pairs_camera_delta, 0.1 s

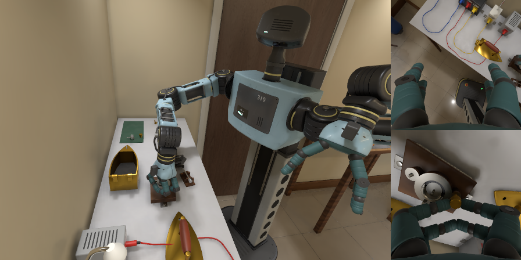R -122 221 729, -18 91 37, 69 39 -61, 10, tips 19 -14 108, 19 13 108, -19 6 105, -19 -4 104. L 252 112 415, -40 91 14, -73 -41 55, 112, tips 19 66 131, 19 -66 131, -19 -66 131, -19 66 131. Base. Camera 583, 10 -88 -46

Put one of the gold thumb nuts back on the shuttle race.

R: position x=-5 y=-5 z=+13 rotation rx=-3.7 ry=+34.8 rz=+18.2 grip=-10 thumb thumb_x=+0 thumb_y=+11 thumb_z=-7 index index_x=+0 index_y=-18 index_z=-15 middle middle_x=+0 middle_y=-10 middle_z=-8 ring ring_x=+0 ring_y=+9 ring_z=-8 | L: position x=+0 y=+0 z=+0 | base forward=+0 left=+0 turn_left=+0.0
